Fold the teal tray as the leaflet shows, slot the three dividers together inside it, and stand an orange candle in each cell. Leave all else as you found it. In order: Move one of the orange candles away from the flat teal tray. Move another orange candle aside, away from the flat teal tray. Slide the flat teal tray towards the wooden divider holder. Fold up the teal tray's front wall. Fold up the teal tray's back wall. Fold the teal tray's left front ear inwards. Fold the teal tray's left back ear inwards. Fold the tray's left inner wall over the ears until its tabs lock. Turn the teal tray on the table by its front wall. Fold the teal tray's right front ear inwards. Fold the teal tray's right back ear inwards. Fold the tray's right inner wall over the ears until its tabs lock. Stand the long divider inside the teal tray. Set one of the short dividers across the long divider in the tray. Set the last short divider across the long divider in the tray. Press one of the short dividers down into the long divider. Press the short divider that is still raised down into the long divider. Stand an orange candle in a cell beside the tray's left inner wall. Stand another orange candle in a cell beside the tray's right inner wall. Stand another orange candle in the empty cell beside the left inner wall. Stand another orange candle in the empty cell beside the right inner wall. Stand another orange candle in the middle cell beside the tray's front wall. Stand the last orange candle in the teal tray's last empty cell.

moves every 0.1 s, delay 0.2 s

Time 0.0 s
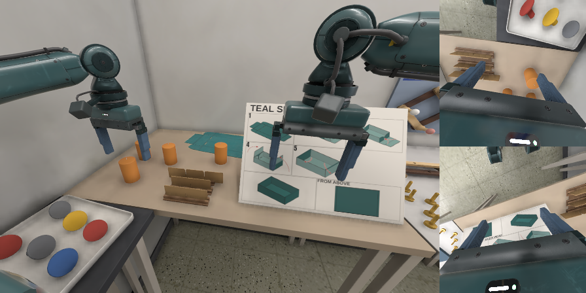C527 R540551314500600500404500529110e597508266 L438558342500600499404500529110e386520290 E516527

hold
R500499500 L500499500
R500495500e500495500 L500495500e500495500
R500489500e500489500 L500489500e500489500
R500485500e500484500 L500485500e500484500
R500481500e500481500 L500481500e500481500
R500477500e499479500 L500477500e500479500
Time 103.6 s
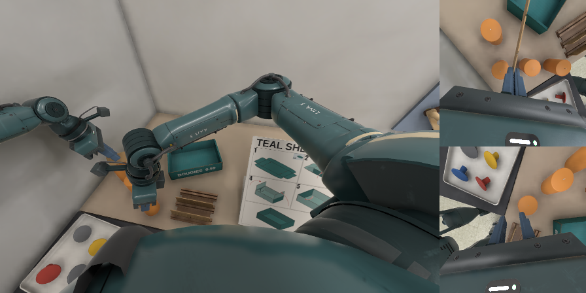C547 R446613297472596493468498595028e527552335 L412612335527596512553496415001e385541255 E472547

B488512431
B488512429
B488512429
B488511433
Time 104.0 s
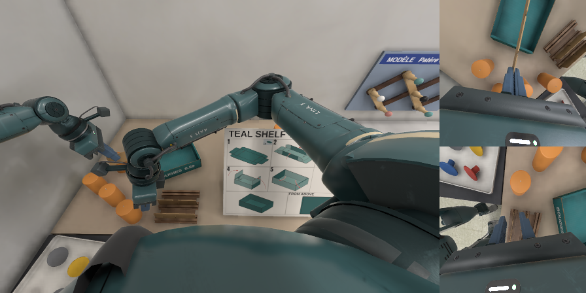C547 R446613297472596493468498595028e526552336 L412612336526596512553496415001e384541254 E472547

B489510439
B491508449
B494506460
B496504475
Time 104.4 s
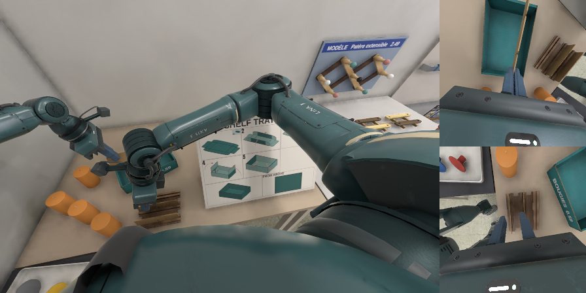C547 R446613297472596493468498595028e526552335 L412612336526596512553496415001e384541255 E472547

B498502489
hold
hold
hold
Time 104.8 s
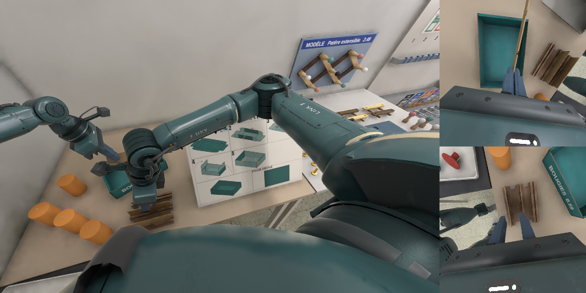C547 R446613297472596493468498595028e529552334 L412612336526596512553496415001e385541257 E472547

hold
hold
R498502497500501500500 L496502499501498499500
R496507494499502500500 L490505497502496499500
R492519490499503500500 L481515495504493497500
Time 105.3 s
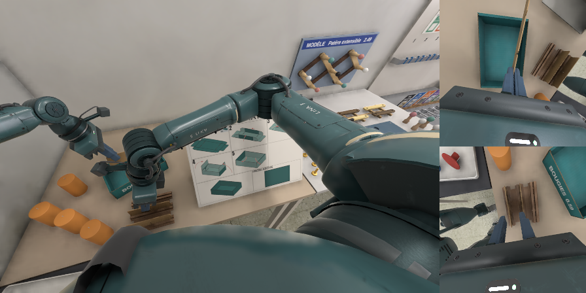C547 R446613297472596493468498595028e529552334 L412612336526596512553496415001e385541257 E472547

R490529487499504500500 L475525494506490496500
R491529488499504500500 L478526494505491496500
R494523492499503500500 L485521496504494497500
R497512496 L493511498502497499500
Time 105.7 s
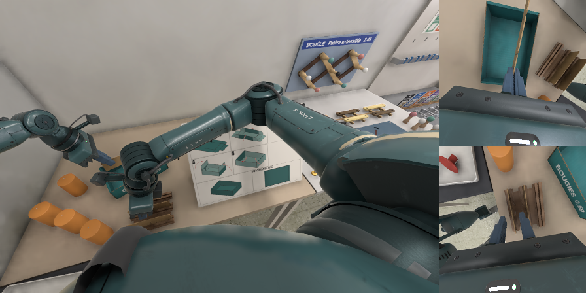C547 R443620293471596493472499596028e524557332 L405618334529594521561499421001e380545250 E472547

hold
R500500500
hold
hold
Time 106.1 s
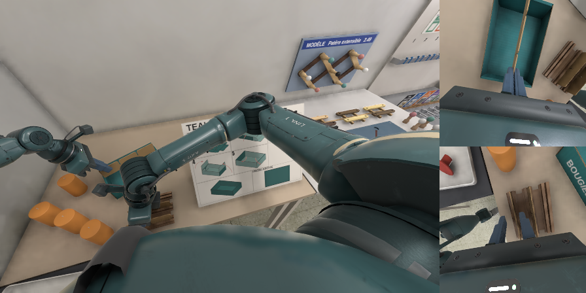C547 R441626290471595492475500597028e522561330 L401623332530592525565500424001e379549247 E472547

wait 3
R499508501 L499508502
R498516502500499500500 L498517504500501500500
R498520502 L499522503
R499520501 L500522501
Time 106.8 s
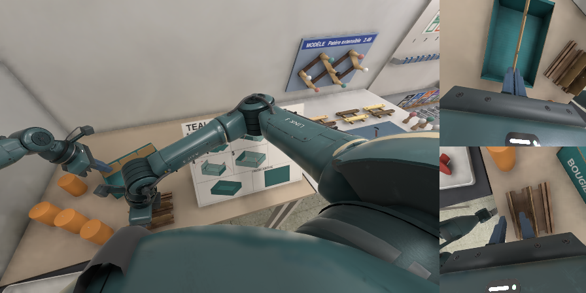C547 R441629291471596492474500597028e522562330 L401626333529592525565500424001e379550248 E472547

R500516500 L500521500e505509505
R500511500 L500520500e505508505
R500506500 L500517500
R500502500 L500513500
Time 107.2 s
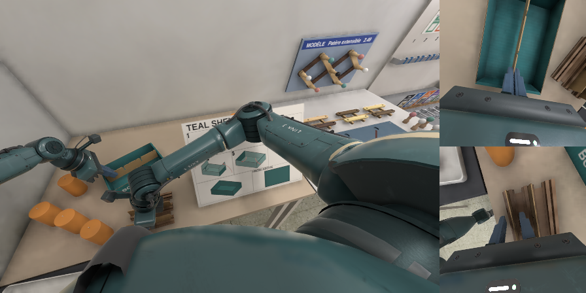C547 R440636291471595492474500596028e522566328 L401635334530592525565500424001e382555250 E472547

L500507500
L500502500
hold
hold
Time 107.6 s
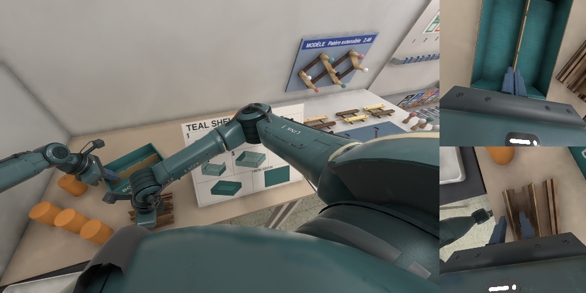C547 R440637291471595492474500596028e522567328 L401640334530592525565500424001e383558251 E472547

R500500500500500500472
hold
hold
hold
hold
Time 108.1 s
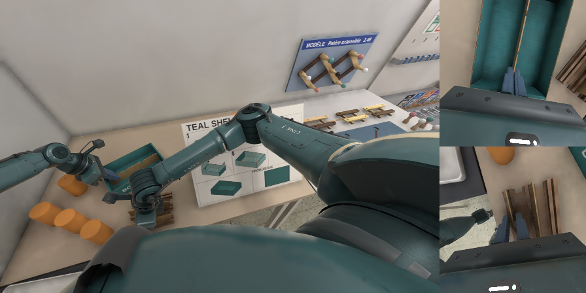C547 R440637291471595492474500596010e522567328 L401640334530592525565500424001e383558251 E472547

hold
hold
hold
R499487500
R499474500
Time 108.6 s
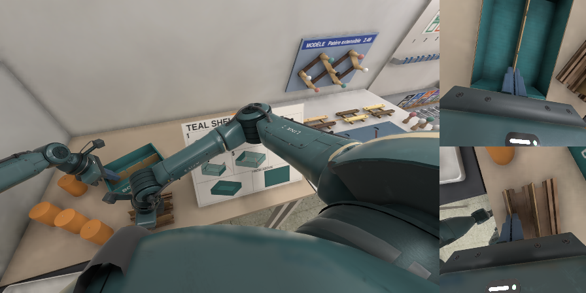C547 R440637291471595492473500596001e522567328 L401640334530592525565500424001e383558251 E472547

R500467500
R500467501
R499474502500501499500
R497484505500503499500
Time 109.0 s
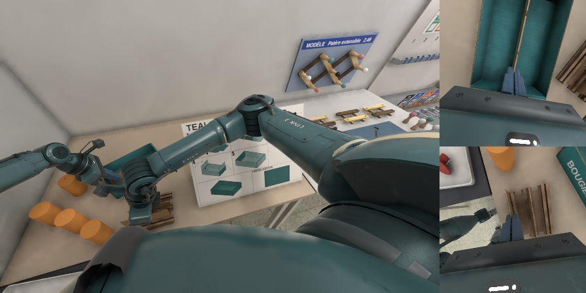C547 R440626291471595492473500596001e522562330 L401640334530592525565500424001e383558251 E472547

R492492517500509499500
R487496530499515498500
R483498542499522497500
R480498549500526497500e488493497
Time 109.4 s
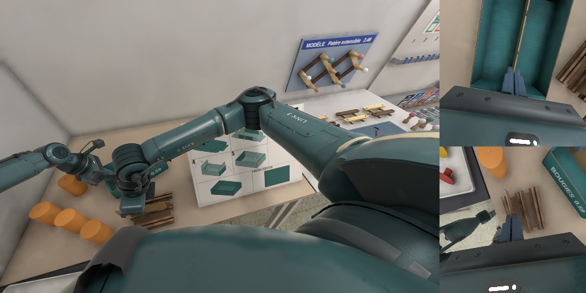C547 R438620296472596495483500599001e521558331 L401640334530592525565500424001e383558251 E472547

R480497553501528498500
R482496554501529499500
R483498555501530500500
R482501554502530501500
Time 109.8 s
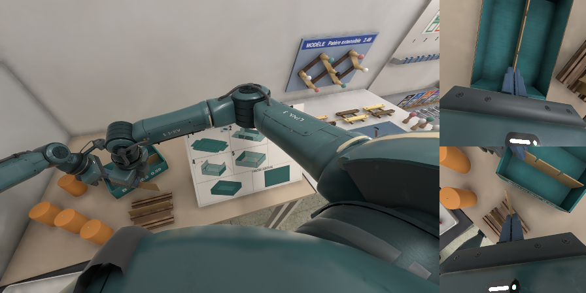C547 R430618318476597505522500597001e517555330 L401639334530592525565500424001e383558251 E472547

R481504552502530502500
R480507549502528502500
R485509537503522502500
R490509524502514502500
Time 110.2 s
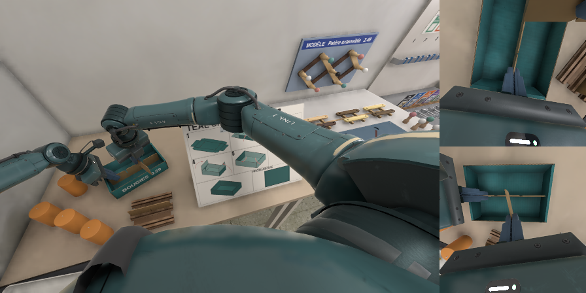C547 R422619341480596517563500578001e509555326 L401639334530592525565500424001e383558251 E472547

R495506512501507502500
R498502504501502501500
hold
hold
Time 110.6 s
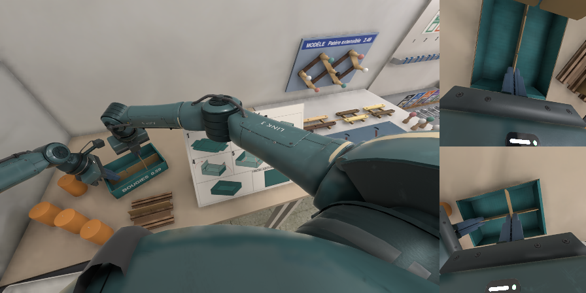C547 R418622350481596522576501564001e501557320 L401639334530592525565500424001e383558251 E472547

hold
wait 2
R498506504
R496513507500499500500
R496515505
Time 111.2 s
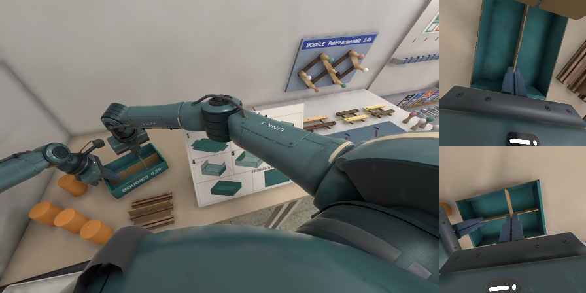C547 R418622350481595523576500565001e501557320 L401639334530592525565500424001e383558251 E472547

R498512502
R499511501
R500511501
R500510500
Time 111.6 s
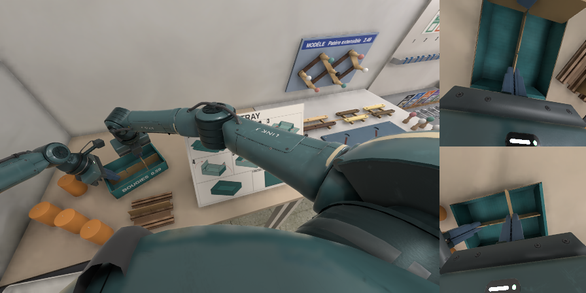C547 R417627353481596522576500565001e497560316 L401639334530592525565500424001e383558251 E472547

R500509500
R500506500
hold
hold
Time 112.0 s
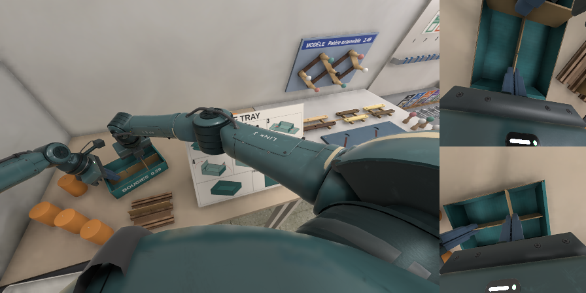C547 R417631353480595522576500565001e496562315 L401639334529592525565500424001e383558251 E472547

hold
R500501501500500500527 L500501500500500499540
L500501500500500499540
L500500500501500500540
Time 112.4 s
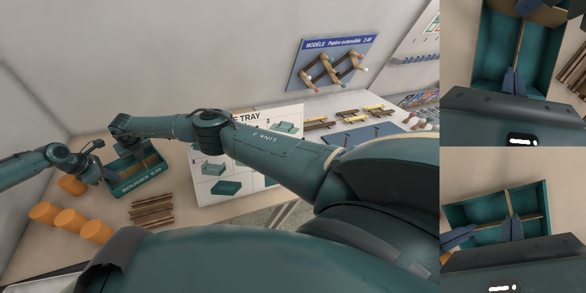C547 R417631353480595523576500565003e496562314 L401639334529592525565500424002e383558251 E472547

L500500500501500500540
R500500499 L500500500500500500540
L500500500500500500540
L500499500500500500534
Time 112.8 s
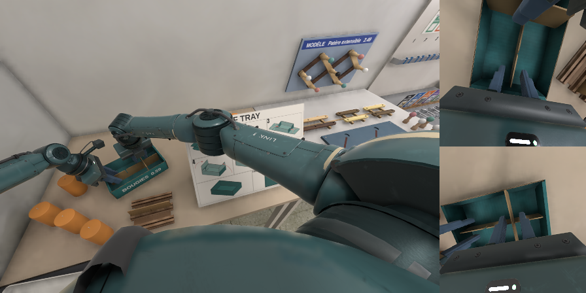C547 R417632353480595523576500565028e496562314 L401640334530592525565500424038e383558251 E472547

hold
L500500500
hold
hold
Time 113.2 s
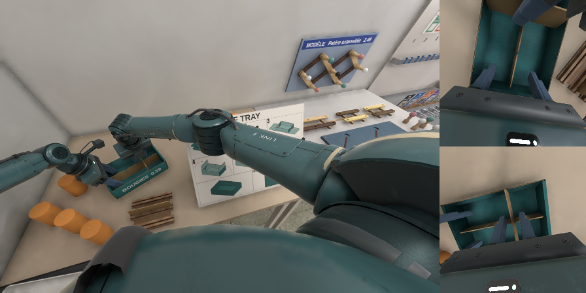C547 R417632353480595523576500566028e496562314 L401640334530592525565500424074e383558251 E472547

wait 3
R499488500 L500488500
R499476500 L500476500
R500471501 L500468500
R501475499 L500469499
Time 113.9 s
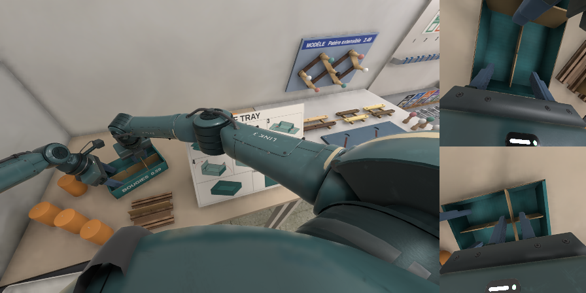C547 R417630352481595522576500566028e497561315 L401638333530592525565500424076e382557250 E472547

R502484495499496500500 L498475499
R505494488499491500500 L494485498499500501500e497488498
R510500475499483501500 L484491496497500503500
R515503463498475502500 L471494493495500505500
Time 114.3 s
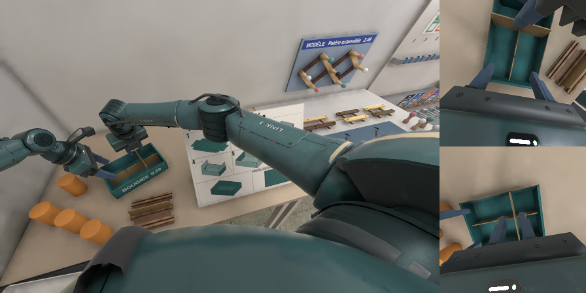C547 R417620352480596522574500567028e500556319 L400625333530592525565500424076e379550248 E472547

R518505456498470503500 L459495490493500507500
R519506451499467505500 L451495488493500508500
R520506449500466506500 L450495487492499509500
R520507449501466507500 L453496487492499509500e504494507
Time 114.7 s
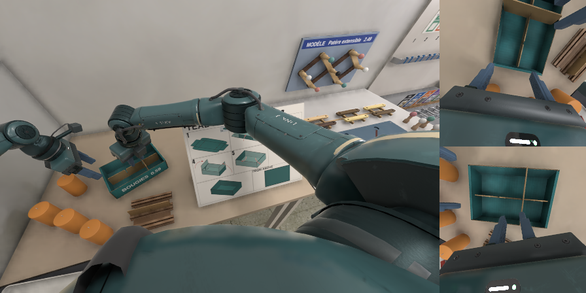C547 R423620337471595512547503588028e513557327 L388621331523596519565500424076e379547248 E472547

R519507451502468509500 L466500491495500507500e504495507
R518507454502470509500 L478503495497500504500
R514507465502477507500 L490503498498500502500
R509508477501486505500
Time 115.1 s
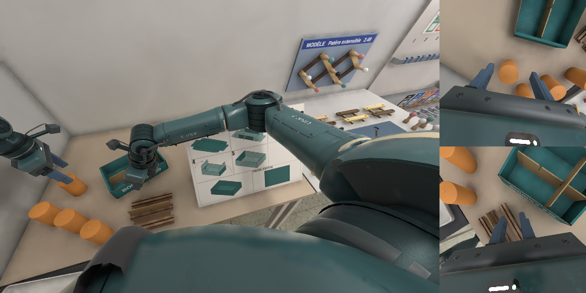C547 R432623315459591496498503600028e527561332 L369620326511599509565500424076e380545250 E472547

R504505488500493503500
hold
R500500500
hold
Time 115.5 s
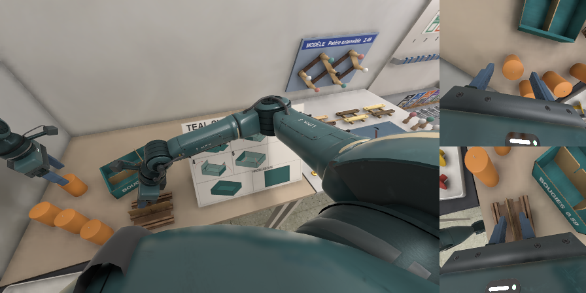C547 R436626304454588488474500597028e533564332 L366621325509599508565500424076e381546251 E472547

hold
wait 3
R501508497 L500512498
R503516494 L499523496
R503521495 L499524497
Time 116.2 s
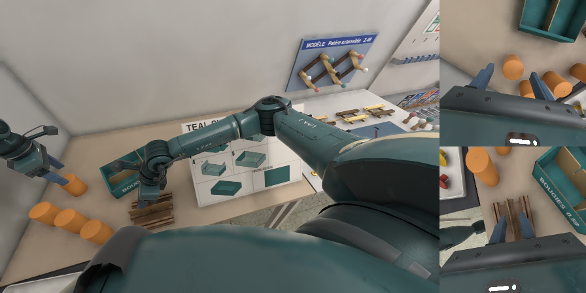C547 R436626304453588487474500597028e533564332 L366622325509599508565500424076e381546251 E472547

R502521498 L500517499
R501517499 L500510500
R500512500
R500506500
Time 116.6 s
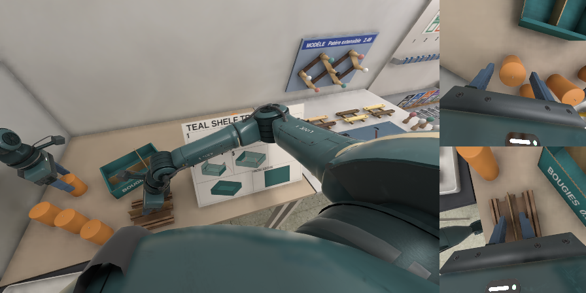C547 R437635302454588487474500597028e533569330 L366631324509599508565500424076e382551252 E472547

hold
hold
R500500500500500500472 L500499500500500500470
hold
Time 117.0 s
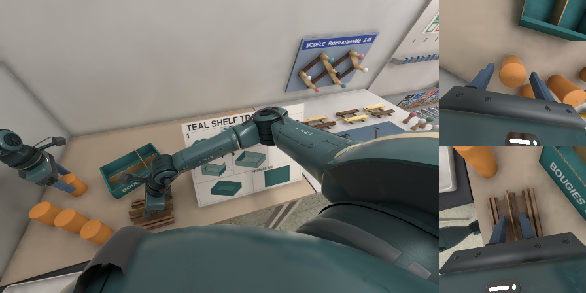C547 R437637302453588487474500596028e533571330 L366631324509599508565500424076e382551252 E472547

L500500500
hold
hold
hold
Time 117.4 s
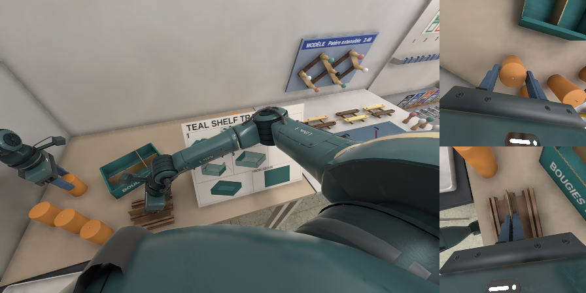C547 R437637302453588487474500596002e533571330 L366631324509599508565500424052e382551252 E472547

L500500500500500500491
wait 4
R500488500 L501489500
R500475500 L501478500
R500467500e499481507 L501474501
R500465500 L502477501500503500500
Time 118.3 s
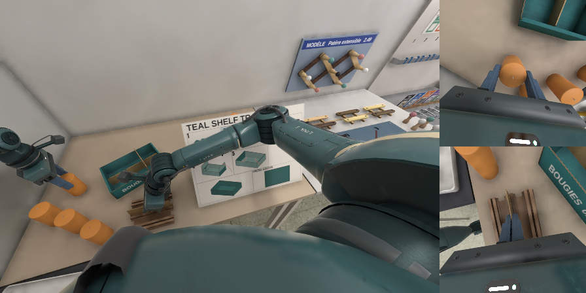C547 R437634302453588487474500596001e533570330 L366628324509599508565500424051e382550251 E472547

R500465500 L510479504501510500500
R499466501 L519478508502519500500
R495474507500504498500 L524475510503527500500e502485505
R490483515499511497500 L526472512504532500500
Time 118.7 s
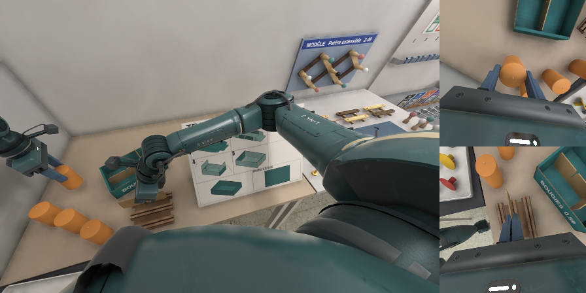C547 R437618302453588487474500597001e534561333 L369618325510599508557501418051e380545250 E472547

R482495527499519496500 L528475513504533500500
R476504537499527495500 L527482512503531500500
R473507541499531497500 L520490510503522500500
R474508541500533499500 L513497507502513500500
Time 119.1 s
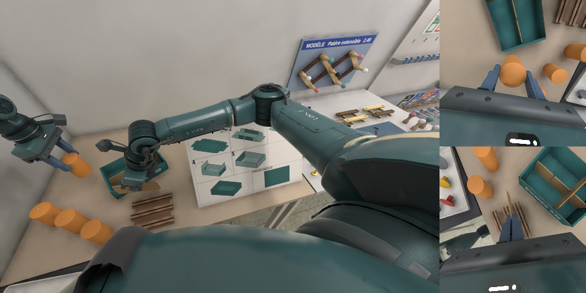C547 R431613311456590496495502600001e529557333 L381608330514599507513506401051e381540252 E472547

R473508539502534500500 L507500503501506500500
R471507537503533501500
R466508535503531502500
R463510531504529503500
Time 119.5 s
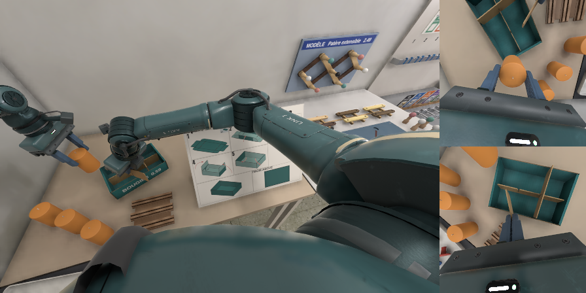C547 R419616328461591517544502590001e517558329 L386607333515599507495508400051e383540255 E472547

R470510522504521503500
R480510514503513502500
R491506508502507501500
R497502502
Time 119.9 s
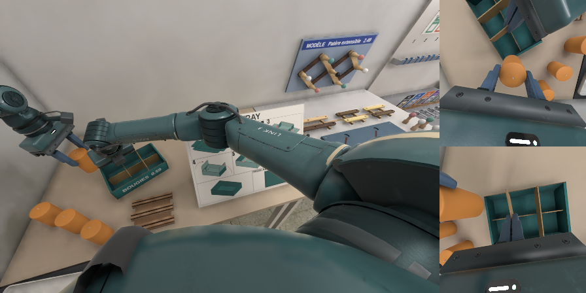C547 R406620340468588534573500568001e499560318 L386607333515599507495508400051e384540255 E472547

L500499500
hold
hold
hold
hold
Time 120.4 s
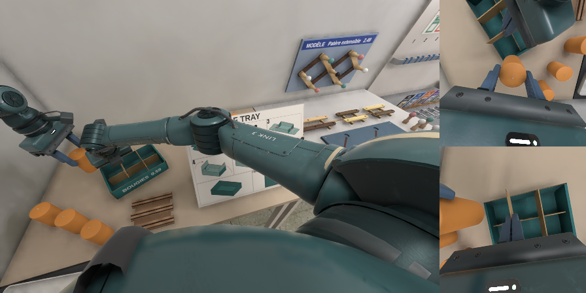C547 R404621341469588536576500565001e495560314 L386607333515599507495508400051e383540255 E472547

hold
R501507500
R501514500
R500516500
R500513500
R500511500
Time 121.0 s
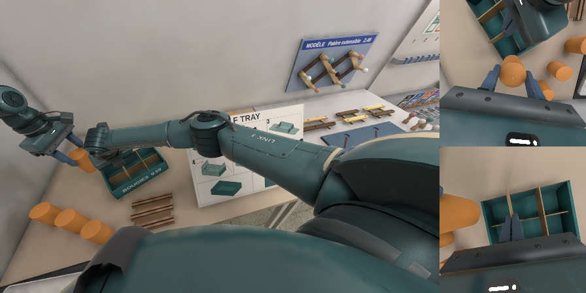C547 R404625342469588536576500565001e495562313 L386607333515599507495508400051e383540255 E472547

R500510500
R500510500
R500509500
R500505500
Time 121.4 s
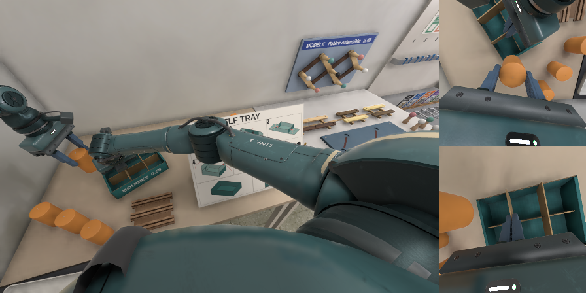C547 R404630342469588536576500565001e494564311 L386607333515599507495508400051e383540255 E472547

hold
hold
R500501500500500500515
hold
hold
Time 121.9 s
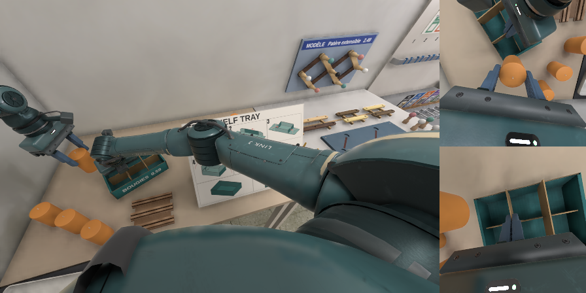C547 R404632342469588536576500565001e494566310 L386607333515599507495508400051e383540255 E472547

hold
hold
hold
R500488500
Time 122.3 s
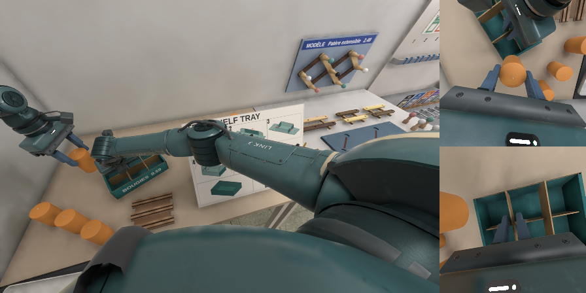C547 R404632342469588536576500565016e494566310 L386607333515599507495508400051e383540255 E472547

R500478500
R500479500501497499500
R501486500503492497500
R500492500506482493500
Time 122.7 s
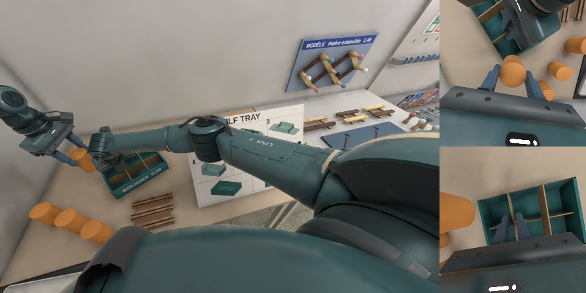C547 R404627342469588536576500565016e494563312 L386607333515599507495508400051e383540255 E472547

R500498500509473489500
R500500500513465485500
R500500500514460484500
R499500500514459483500
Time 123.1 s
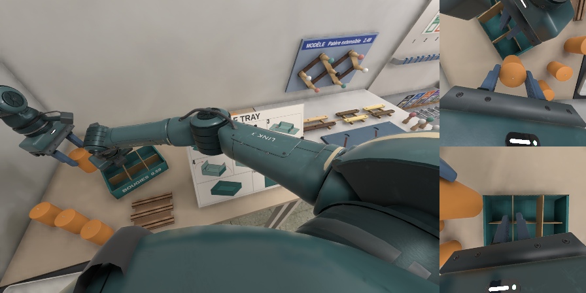C547 R404624341468588536556487582016e495560314 L386607333515599507495508400051e383540255 E472547

R500500501515458483500
R500499500515459483500
R500499500514460484500
R499500499511468487500
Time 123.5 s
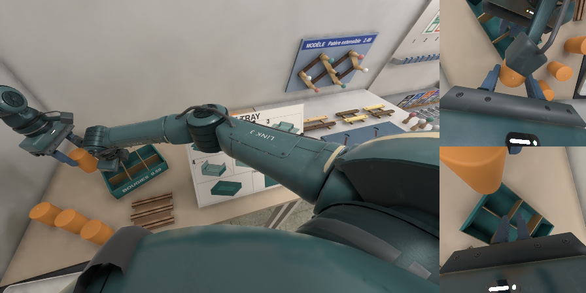C547 R404624342469588536494460591016e494558314 L386607333515599507495508400051e383540255 E472547

R500500500508478491500
R500500500504489495500
hold
hold
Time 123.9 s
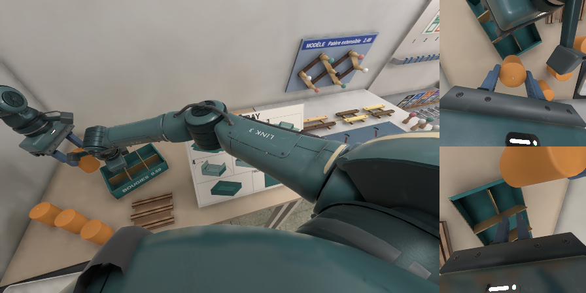C547 R404623342469588537445452568016e494556314 L386607333515599507495508400051e383540255 E472547

R500500500500500500484
hold
hold
hold
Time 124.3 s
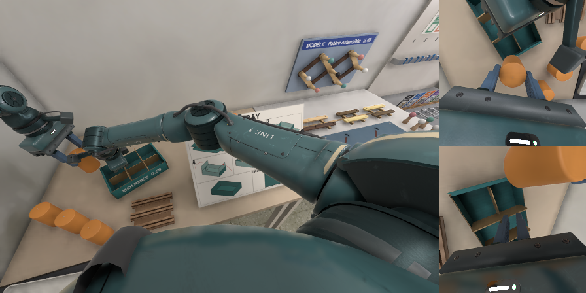C547 R404624342469588537442452566011e493556313 L386607333515599507495508400051e383540255 E472547

hold
hold
R500505500
R500510499
R500512499
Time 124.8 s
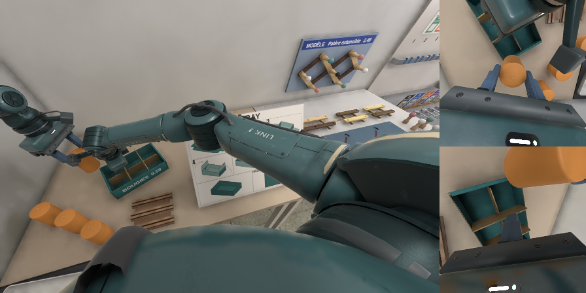C547 R404624342469588537442452566000e493556313 L386607333515599507495508400051e383540255 E472547

R500512500
R501513499
R501513499
R500513500
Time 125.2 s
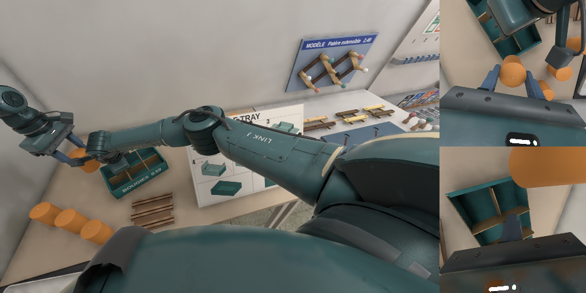C547 R404628342469588537442452566000e493559312 L386607333515599507495508400051e383540255 E472547

R500512500
hold
R501507500499500500500
hold
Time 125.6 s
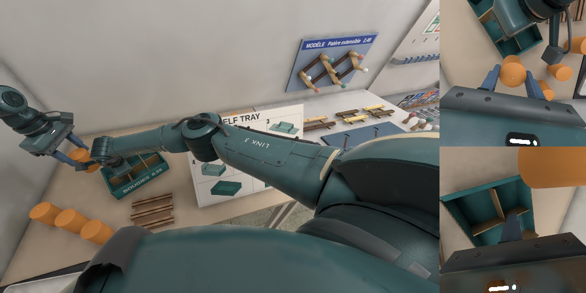C547 R403632342469587537443451566000e492562310 L386607333515599507495508400051e383540255 E472547

hold
R501493500
R502481501
R505475506
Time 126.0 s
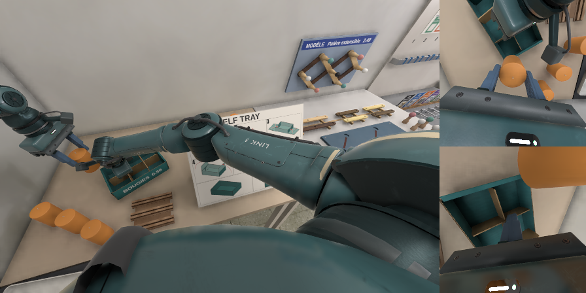C546 R403632342468587537443451566000e492562310 L386607333515599507495508400051e383540255 E472547

R511480510
R521489519
R527497524
R524502521
